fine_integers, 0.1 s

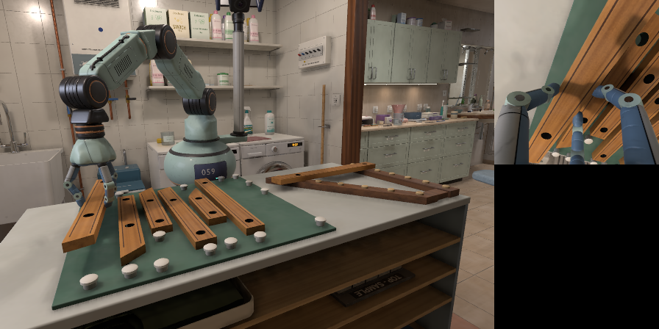R 479 -414 77, 0 -1 -100, 9 100 -1, 53, tips 0 -37 147, 27 19 147, -28 19 147. Base. Camera 1226 -371 294, -88 42 -21, 44 90 -3
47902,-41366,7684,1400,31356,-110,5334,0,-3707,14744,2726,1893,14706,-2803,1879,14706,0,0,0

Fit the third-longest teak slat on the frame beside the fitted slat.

48105,-36423,8684,2903,31256,-112,3834,0,-1265,13885,2088,290,14257,-2110,202,14228,-6,4,1
